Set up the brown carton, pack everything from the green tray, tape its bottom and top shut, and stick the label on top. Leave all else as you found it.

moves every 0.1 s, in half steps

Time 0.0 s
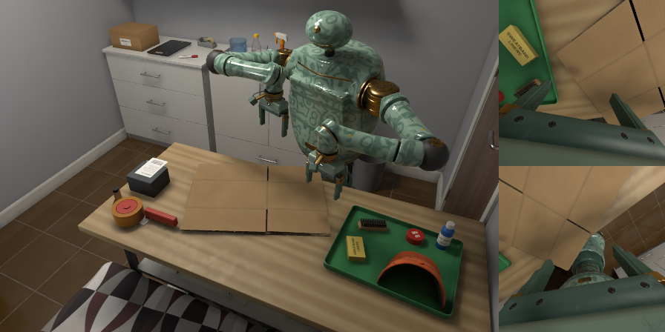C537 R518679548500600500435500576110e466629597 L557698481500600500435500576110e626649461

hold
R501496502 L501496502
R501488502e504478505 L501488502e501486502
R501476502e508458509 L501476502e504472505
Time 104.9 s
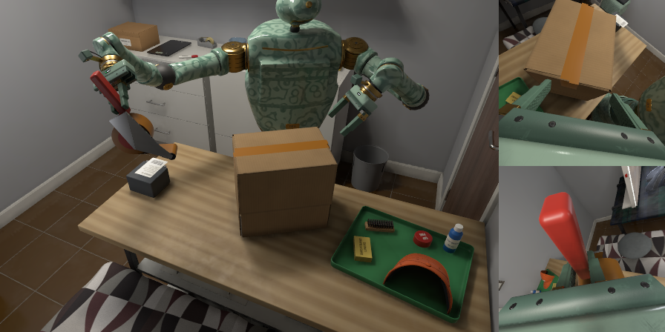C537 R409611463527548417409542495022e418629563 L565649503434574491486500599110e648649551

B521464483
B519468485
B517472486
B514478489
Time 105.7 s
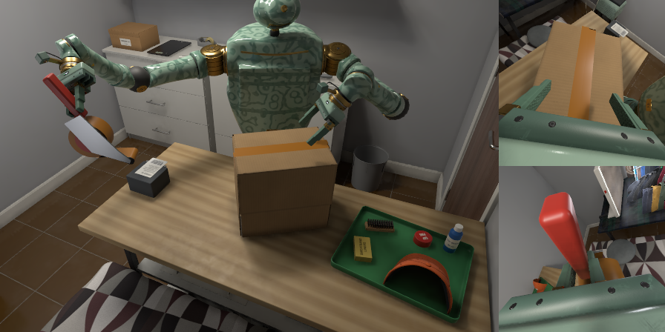C537 R384611461522548415409542500022e396629559 L542649492433574494491500600110e624649534

hold
hold
hold
hold
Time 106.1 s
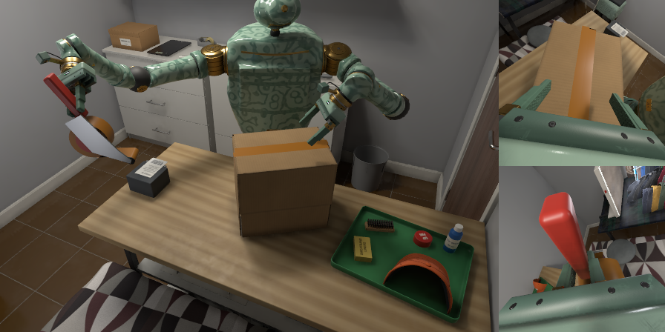C537 R384611461522548415409542500022e396629559 L542649492433574494491500600110e625649534

hold
hold
hold
R506514508505494506500
R516536516513486513500
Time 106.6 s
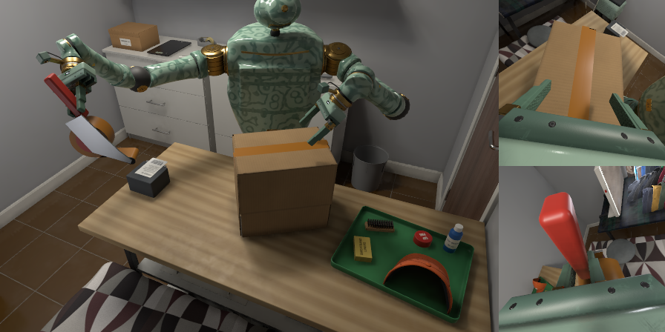C537 R384613461523550416409541500022e396629559 L542649492433574494491500600110e625649534

R527566527525476524500
R534592534532466533500
R537606539536462538500
R537610542539460541500
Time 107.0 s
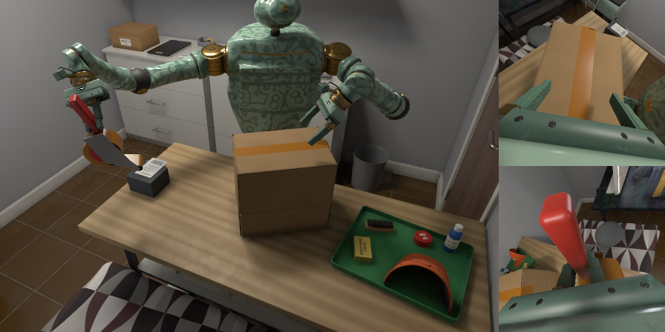C537 R391631467526572435403522486022e396632560 L542649492433574494491500600110e625649534

R537610545539460541500
R537610545540458539500
R534608544542458541500
R532606541542460541500
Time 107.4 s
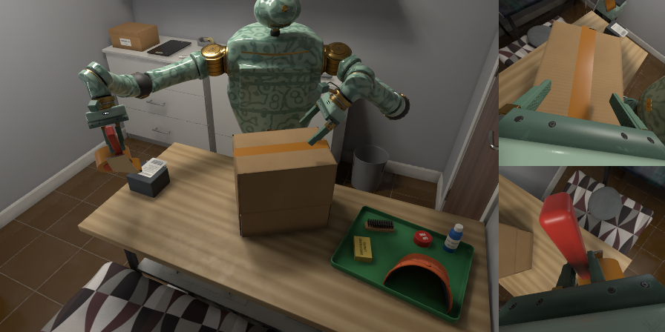C537 R398655476516593467408501460022e397636559 L542649492433574494491500600110e625649534

R529606538540462539500
R526606535539462538500
R520608527536462538500
R517608520536464538500
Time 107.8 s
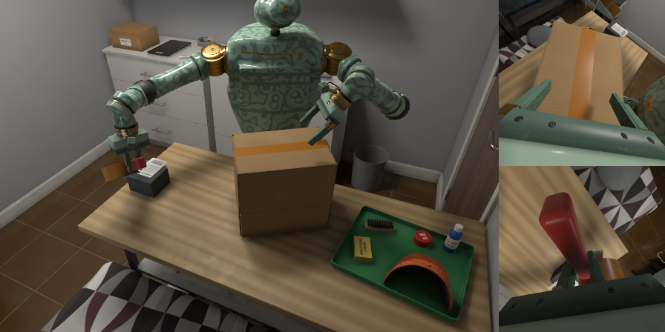C537 R404678483494600496425492435022e401642555 L542649492433574494491500600110e625649534

R512610511535466536500
R508610504532468533500
R506608498530470533500
R503602495527474530500
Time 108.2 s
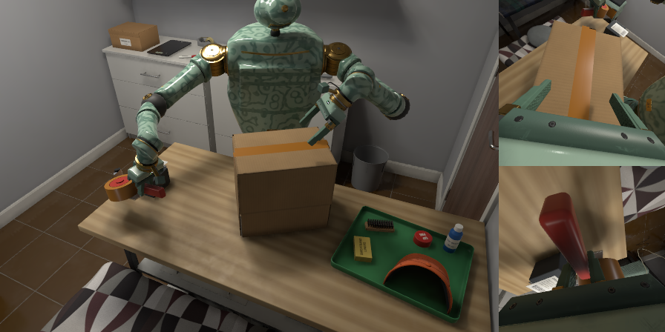C537 R405702484469594515445495417022e411652547 L542649492433574494491500600110e625649534

R502588496522478526500
R500574497517484520500
R500556497509490514500
R500544500504496507500
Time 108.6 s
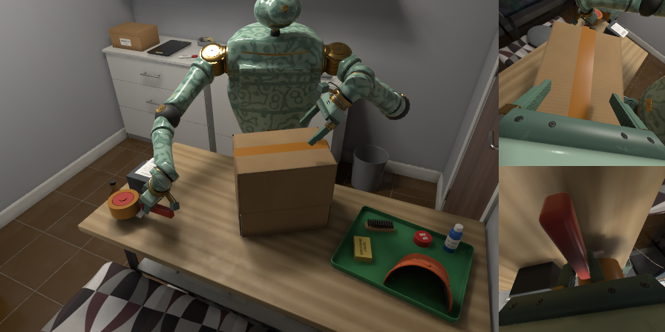C537 R406720483454586522457501410022e423659542 L542649492433574494491500600110e625649534

R499534498501500504500
R500532500501500504540
R500518500500500503540
R501504502500502503533
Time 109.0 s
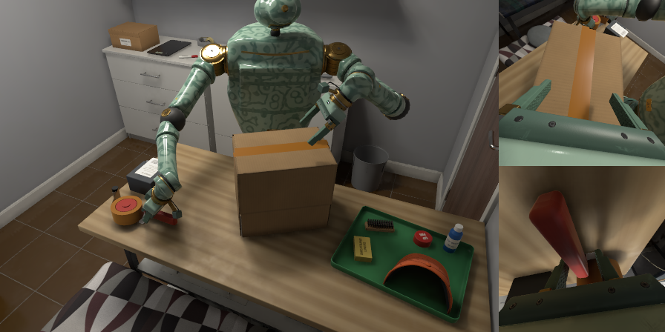C537 R406726483453585523458501409062e427662540 L542649492433574494491500600110e625649534

R498498501
hold
hold
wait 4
R500498503
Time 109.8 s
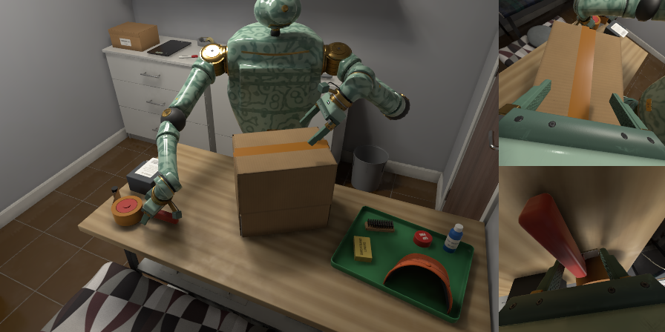C537 R406726483452585523457500410066e427661540 L542649492433574494491500600110e625649534

hold
hold
hold
R510482497
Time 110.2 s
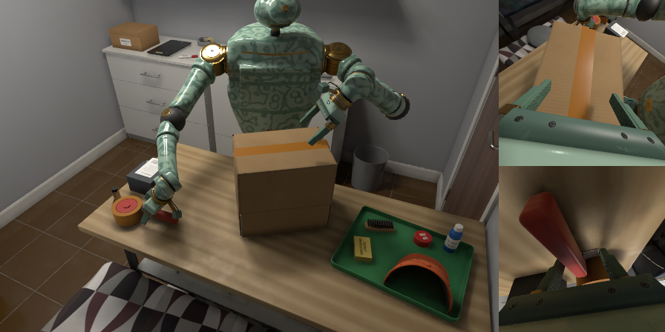C537 R405726483452585523457500410066e427662540 L542649492433574494491500600110e625649534

R521462493499498498503 L501500502
R535438489498498491500 L511502504500500503500
R546422490499498483511 L522508508499500506500
R554422497496492464500 L546522511499498514500
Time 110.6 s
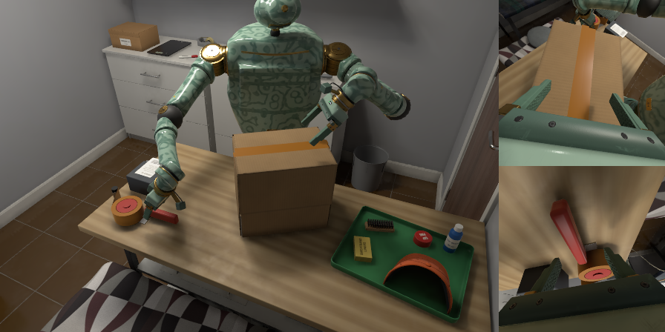C537 R412715481457588521458502409080e424658540 L544650493432573494491500600110e627650536

R555428509492488447512 L571534517497498521500
R552430516491486435500 L582538521496498524500
R554430518491486432512 L582540521498498523500
R560438516491486430500 L576544517499498524500e543544589
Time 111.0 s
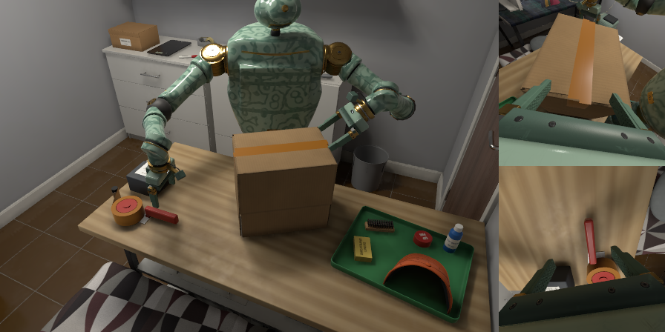C537 R424700483496599512471511405104e413654547 L561658497421561491489500599110e640660553

R564446515491486430506 L568548516499498524500
R570456512490486431500 L554550512498498523500
R577466509490486431500 L542552510497498521500
R585478505491486430500 L526556507497498518500
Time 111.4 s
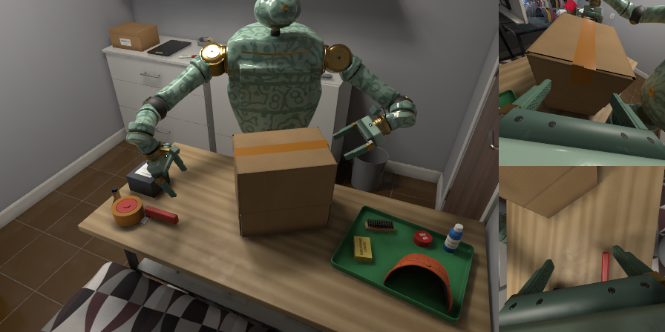C537 R439691486544590507488514402110e408656552 L573669499412546489488501599110e644668569

R588488503491486430500 L514560504498498517500
R591498500490486431500 L503562500498498517500
R595506499490486431500 L494562499498498517500
R592508499491486435500 L490560500499500514500
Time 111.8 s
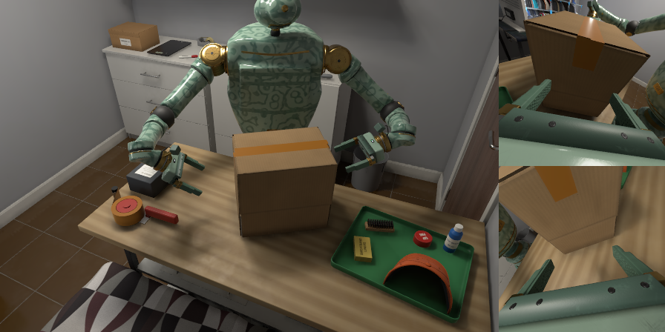C537 R459690486581557509505509401110e415667553 L575682500407534487486500599110e640678576

R582508499492488440500 L490556500499500514500
R560506500494492455500 L493542498499498511500
R540504501496494473500 L494526499499498506500
R518500500497498487500 L497510503
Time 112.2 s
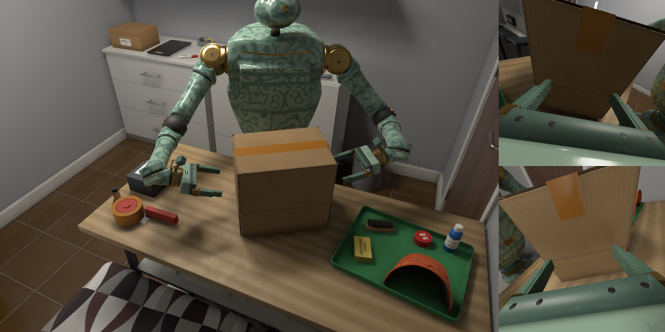C537 R473692485595527514514500401110e425674550 L573692499404526486486500599110e634684578

L500502503500500500500
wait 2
L500500500
hold
R508500504 L492498499
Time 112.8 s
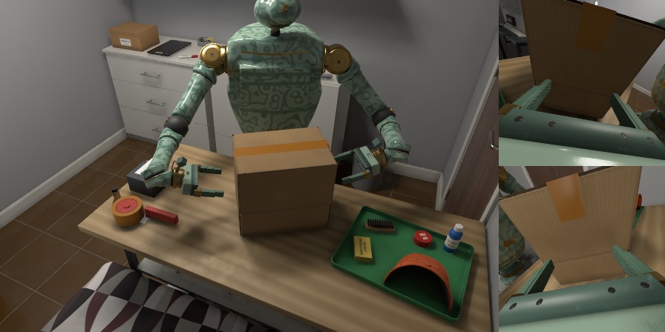C537 R473692485596526513514500401110e426675550 L573692500404526486486500599110e634684579

R525498505 L475498498
R539498507 L459498495e475516489
R549498506 L451498494
R548500507 L454498494
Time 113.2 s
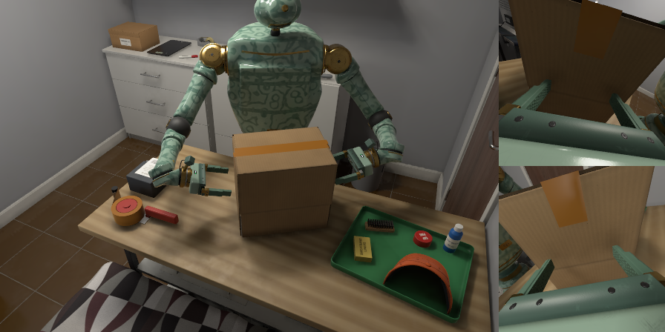C537 R481692486596526513514500401110e428677551 L566692498404526486486500599110e630687577

R536500506 L463498497
R521498503 L477498498
hold
hold
